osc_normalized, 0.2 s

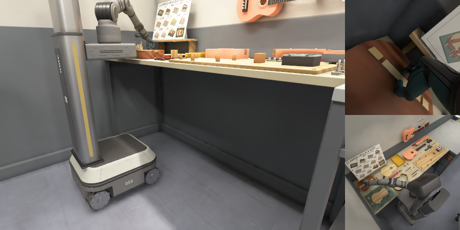R 575 376 840, 5 0 -100, 100 1 5, 5, tips 15 27 90, 15 54 91, 5 36 56. Base. Camera -416 -1181 877, 58 75 -32, 79 -62 -1

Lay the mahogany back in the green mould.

[0.000, 0.000, 0.000, 0.000, 0.000, 0.000, 1.00, 0.000, 0.000, 0.000, 0.000, 0.000, 0.000, -0.001, 0.000, -0.009, 0.000, 0.000, 0.000]
